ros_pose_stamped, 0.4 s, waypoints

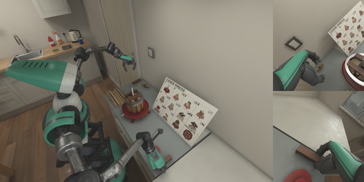R 458 -437 23, 8 2 -100, 18 -98 0, 19, tips 15 29 124, 24 63 125, 7 63 125, -10 41 57, -22 41 52. L 520 184 327, 1 -6 -100, -100 6 -2, 44, tips 15 -17 124, 24 -76 125, 6 -76 125, -10 -40 66, -21 -39 60. Base. Camera 318 -680 831, 20 74 -64, 93 -35 -11
right_pose: {position: {x: 0.4577, y: -0.4370, z: 0.0226}, orientation: {x: -0.995, y: -0.092, z: -0.041, w: 0.005}}
right_gripper: {position: 0.0185}
right_thumb: {thumb_x: 0.0152, thumb_y: 0.0294, thumb_z: 0.1239}
right_index: {index_x: 0.0239, index_y: 0.0628, index_z: 0.1250}
right_middle: {middle_x: 0.0068, middle_y: 0.0629, middle_z: 0.1249}
right_ring: {ring_x: -0.0096, ring_y: 0.0412, ring_z: 0.0573}
right_little: {little_x: -0.0216, little_y: 0.0412, little_z: 0.0520}
left_pose: {position: {x: 0.5202, y: 0.1837, z: 0.3271}, orientation: {x: 0.684, y: -0.729, z: 0.027, w: 0.016}}
left_gripper: {position: 0.0439}
left_thumb: {thumb_x: 0.0147, thumb_y: -0.0173, thumb_z: 0.1242}
left_index: {index_x: 0.0239, index_y: -0.0762, index_z: 0.1252}
left_middle: {middle_x: 0.0060, middle_y: -0.0762, middle_z: 0.1251}
left_ring: {ring_x: -0.0101, ring_y: -0.0399, ring_z: 0.0662}
left_little: {little_x: -0.0214, little_y: -0.0391, little_z: 0.0595}
base: {forward: 0.0000, left: 0.0000, turn_left: 0.000}

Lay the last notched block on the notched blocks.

right_pose: {position: {x: 0.4576, y: -0.4377, z: 0.0221}, orientation: {x: -0.995, y: -0.096, z: -0.040, w: 0.001}}
right_gripper: {position: 0.0037}
right_thumb: {thumb_x: 0.0171, thumb_y: 0.0526, thumb_z: 0.1159}
right_index: {index_x: 0.0223, index_y: 0.0523, index_z: 0.1217}
right_middle: {middle_x: 0.0059, middle_y: 0.0510, middle_z: 0.1199}
right_ring: {ring_x: -0.0106, ring_y: 0.0426, ring_z: 0.0560}
right_little: {little_x: -0.0217, little_y: 0.0417, little_z: 0.0506}
left_pose: {position: {x: 0.5564, y: 0.2851, z: 0.2884}, orientation: {x: 0.847, y: -0.530, z: 0.032, w: 0.012}}
left_gripper: {position: 0.0444}
left_thumb: {thumb_x: 0.0143, thumb_y: -0.0170, thumb_z: 0.1242}
left_middle: {middle_x: 0.0059, middle_y: -0.0758, middle_z: 0.1254}
left_ring: {ring_x: -0.0101, ring_y: -0.0400, ring_z: 0.0662}
left_little: {little_x: -0.0211, little_y: -0.0390, little_z: 0.0595}
base: {forward: 0.0000, left: -0.0005, turn_left: 0.000}
